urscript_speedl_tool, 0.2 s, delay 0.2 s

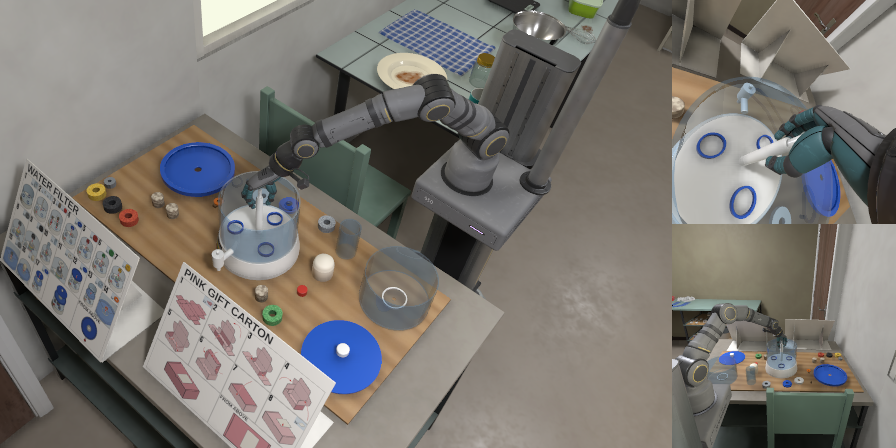R -64 1127 1037, 3 100 1, -99 3 -17, 25, tips 13 21 104, 21 58 106, 6 58 105. Base. Camera 1317, 9 75 66, 99 -11 0

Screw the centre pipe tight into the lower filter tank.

speedl(in_tool([-0.001, -0.002, -0.005, -0.01, -0.01, -1.74]), a=5)
rq_move(175)
set_thumb([0.000, 0.000, 0.000])
set_index([0.000, 0.000, 0.000])
set_middle([0.000, 0.000, 0.000])
set_base([0.000, 0.000, 0.00])
